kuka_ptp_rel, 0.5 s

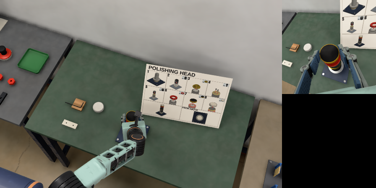R joints -19 -7 -54 134 60 36 79, 458 -121 232, 69 23 -68, 31 -95 0, 54. Torso joints 305. Base. Camera -153 -289 1614, 47 10 -88, 20 -98 0

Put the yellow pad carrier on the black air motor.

PTP_REL {A1 -0.78, A2 1.66, A3 -1.63, A4 1.46, A5 5.24, A6 -0.01, A7 -6.11}
GRIP(46.1)
